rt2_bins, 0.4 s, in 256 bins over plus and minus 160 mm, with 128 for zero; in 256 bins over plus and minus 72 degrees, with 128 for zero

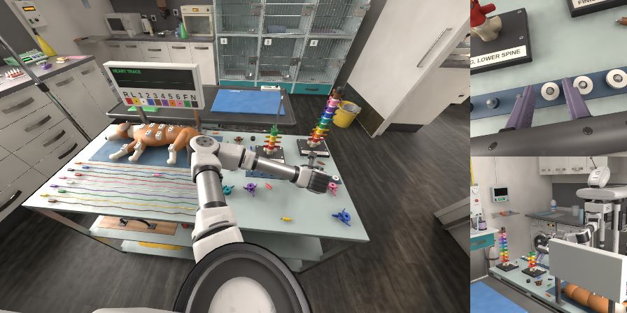R 711 -217 40, 70 1 -71, 1 -100 0, 38. Base. Camera 250 8 607, 69 7 -72, 10 -100 0

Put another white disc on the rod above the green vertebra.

0 131 128 121 128 127 128 254 128 128 128
